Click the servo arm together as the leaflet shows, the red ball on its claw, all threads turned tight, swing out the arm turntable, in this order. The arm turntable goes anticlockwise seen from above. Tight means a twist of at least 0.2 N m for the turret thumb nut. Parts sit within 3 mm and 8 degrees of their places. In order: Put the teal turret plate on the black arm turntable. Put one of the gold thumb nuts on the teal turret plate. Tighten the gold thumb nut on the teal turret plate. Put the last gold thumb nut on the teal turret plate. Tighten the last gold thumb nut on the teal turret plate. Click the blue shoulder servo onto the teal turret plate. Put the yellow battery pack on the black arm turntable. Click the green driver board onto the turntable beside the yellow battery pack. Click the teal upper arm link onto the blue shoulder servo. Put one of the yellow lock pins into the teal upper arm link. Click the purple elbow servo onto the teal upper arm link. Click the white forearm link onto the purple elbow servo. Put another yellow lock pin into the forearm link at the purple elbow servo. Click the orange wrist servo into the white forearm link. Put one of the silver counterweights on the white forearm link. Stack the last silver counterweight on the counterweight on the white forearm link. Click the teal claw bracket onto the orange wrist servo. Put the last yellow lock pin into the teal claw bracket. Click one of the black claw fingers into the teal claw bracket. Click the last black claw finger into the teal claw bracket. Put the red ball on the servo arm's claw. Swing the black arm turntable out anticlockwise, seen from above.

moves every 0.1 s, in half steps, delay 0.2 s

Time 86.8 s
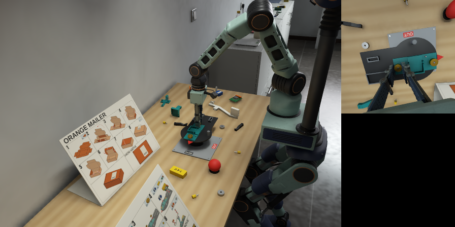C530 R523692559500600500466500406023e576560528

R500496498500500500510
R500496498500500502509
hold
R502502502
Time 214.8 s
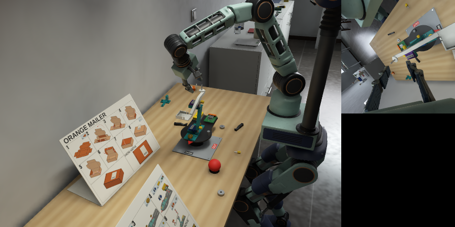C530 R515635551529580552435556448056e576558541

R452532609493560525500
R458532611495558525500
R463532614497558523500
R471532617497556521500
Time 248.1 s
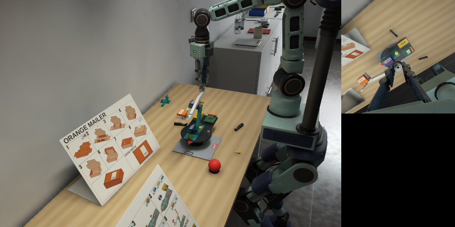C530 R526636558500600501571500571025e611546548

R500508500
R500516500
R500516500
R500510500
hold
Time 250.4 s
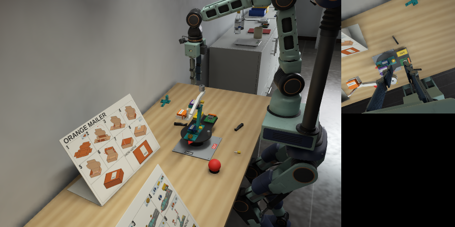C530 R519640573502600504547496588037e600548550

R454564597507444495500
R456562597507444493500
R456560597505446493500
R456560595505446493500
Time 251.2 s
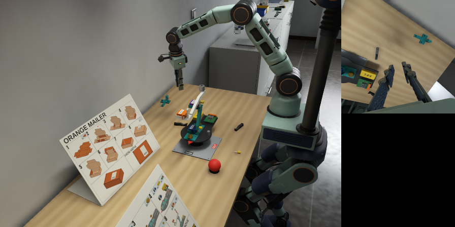C530 R500667615506599514465489593028e568566567

R455562597505446489500
R454562595505446489500
R456558591505448489500
R459554584505452489500
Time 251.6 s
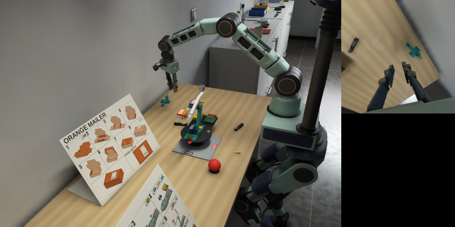C530 R491678633508598519434491575028e556583581

R465544569503460492500
R471536554503468494500
R479522537504480497500
R487514522502488498500
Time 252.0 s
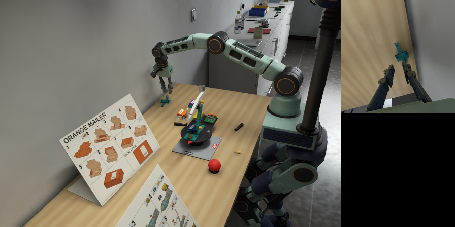C530 R482692654509597523410498543028e548606592

R493506511
hold
hold
hold
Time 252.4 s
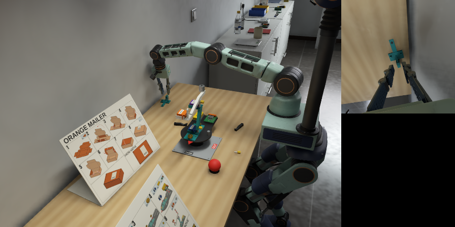C530 R479695660509596525406501533028e546618595

hold
R503516506
R506532513
R506538515
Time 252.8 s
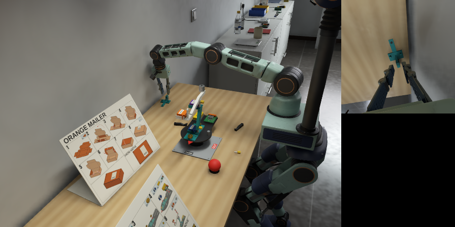C530 R479695660509596526406500533028e546617595

R504532512502500502500
R505526507
R503518506
R501508504
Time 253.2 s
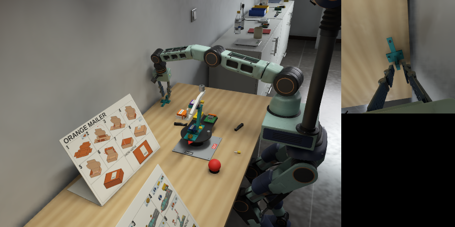C530 R480702662509596526406500533028e546621596

hold
hold
R500500500
R500500500500500500472
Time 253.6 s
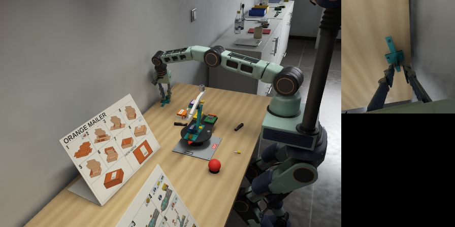C530 R480705663508596527406499533028e546622597

hold
R500500500
hold
hold
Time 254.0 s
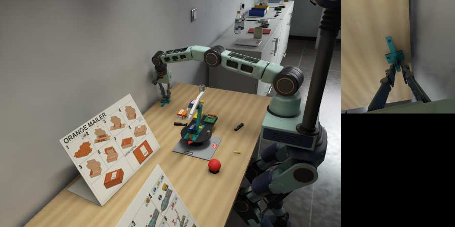C530 R480705663508596527406499533015e546622597

hold
hold
hold
R501476496
R503454490
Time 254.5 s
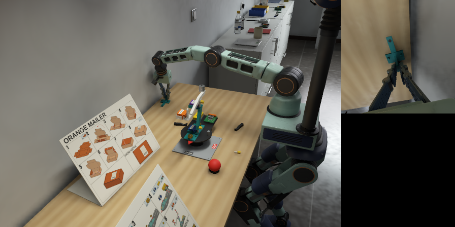C530 R480705663508596527406499533011e546622597

R507444463
R513450432498502498500
R516448409
R518446397500502498500
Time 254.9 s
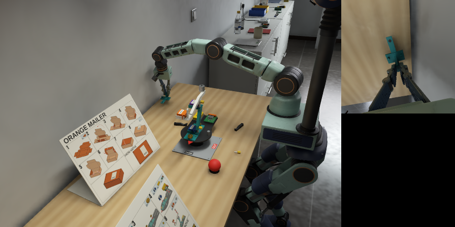C530 R481696658508596527406499533011e547611594

R520444390
R519444388498504498500
R519446388498504498500
R520446390
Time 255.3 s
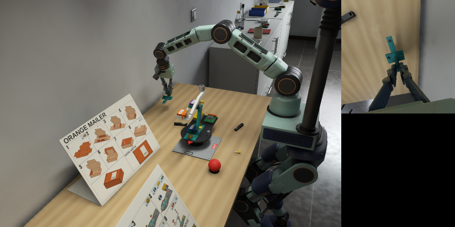C530 R485684635508596527406499534011e552588581

R520446390498502498500
R519444386498504498500
R517446389
R517444387500504498500
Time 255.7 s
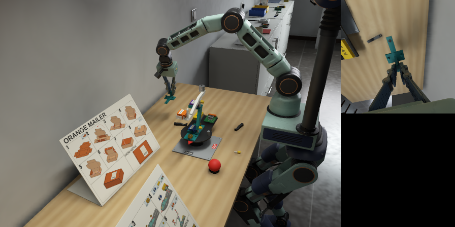C530 R490672611509596527407499535011e560573568

R519446388
R517446389
R517446389498502498500
R517444389
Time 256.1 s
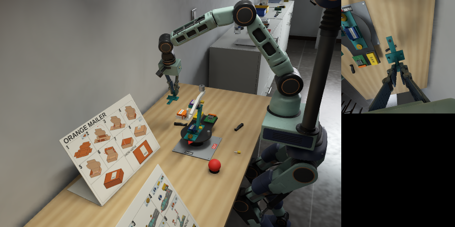C530 R494660586509596527407499537011e568563557

R517444387500504498500
R517446387
R517446389
R518446391498502498500
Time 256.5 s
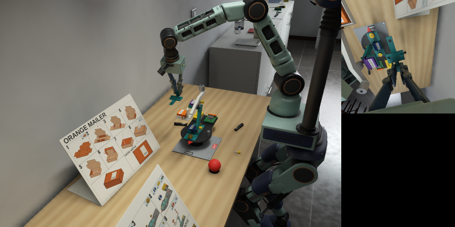C530 R499648562510596527408499539011e575558549

R519446388
R519450386500502498500
R519458386
R518472391500502500500
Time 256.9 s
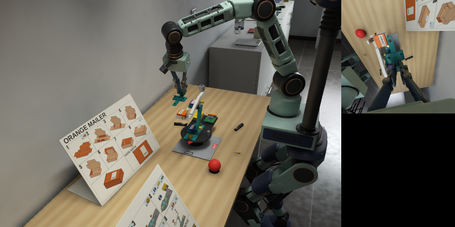C530 R503636537511596526408499540011e579556542

R514496409
R511520434498502500500e492508471
R507530465498502498500
R504526487
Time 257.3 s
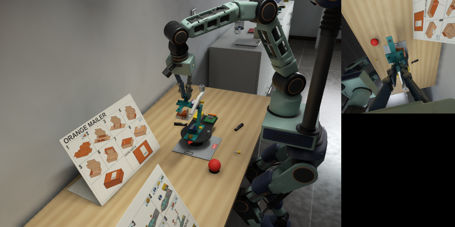C530 R507632516511596527409499541011e578557535

R500516498
hold
hold
hold
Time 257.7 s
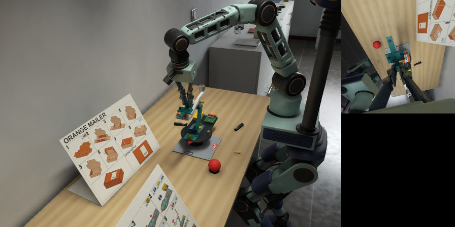C530 R507637513512596526409500542011e577558532

hold
R498504502500502502500
R496508503
R498508500
R498506500
R500506500
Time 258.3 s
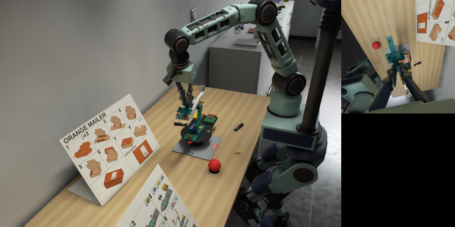C530 R507638513511596526410499543011e577558532

R500506500
R500506500
R500506500
hold
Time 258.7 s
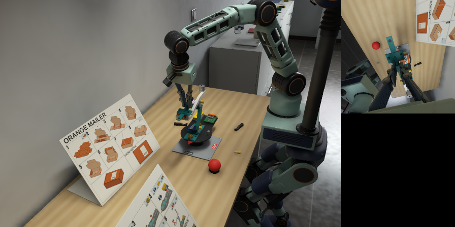C530 R507639513511596526410499543011e577558532

hold
R500500500
hold
R500502500
R500512500
R500522500
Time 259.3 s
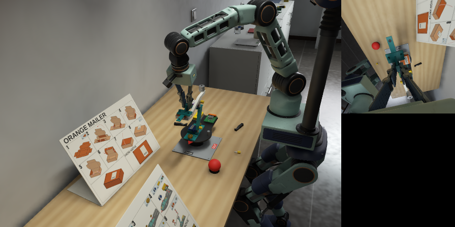C530 R507640513511596526410499543011e577558532

R498522500
R500518500
R500516500
R500518502
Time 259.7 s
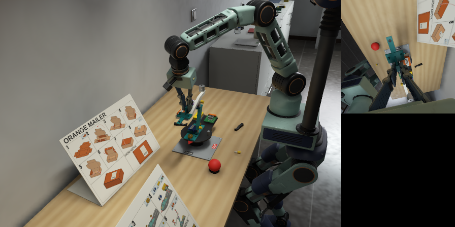C530 R507643513511596526409499542011e576559532

R500524502
R500526502
R498526502
R498524502498500500500
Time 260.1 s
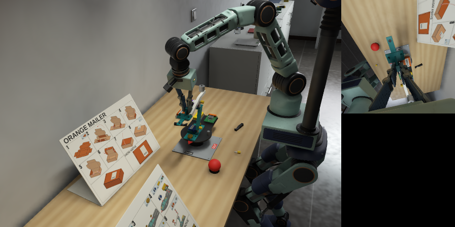C530 R507644513511596526409499542011e576559532

R501516504
R501506504
R500506502
hold
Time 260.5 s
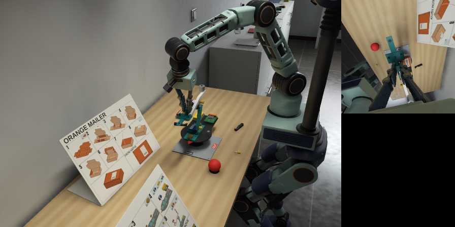C530 R507644513511596526409499542011e576559532

hold
R500500502
R500494502
R500494500
R500494500
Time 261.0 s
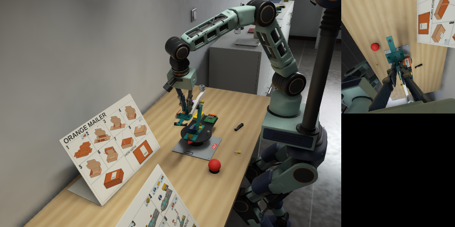C530 R507644513511596525409499542011e576559532

hold
hold
R500498498502500500511
R500502498
hold
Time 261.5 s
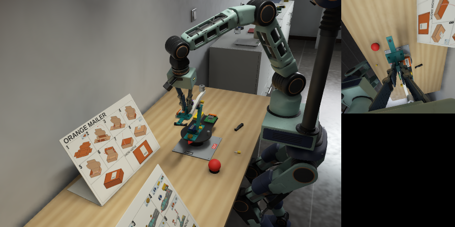C530 R507644513511596525409499543011e577558533

hold
hold
hold
hold
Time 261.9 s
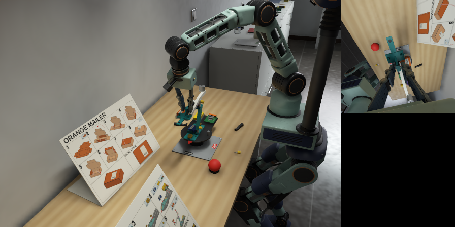C530 R507644513511596525409499542023e576559532

R497478494
R494454489
R496442488
R499442492
R499454496
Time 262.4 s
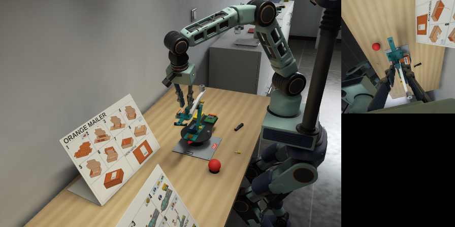C530 R506637511511596525410499543023e576559532

R500470500
R500486500
hold
R500502500
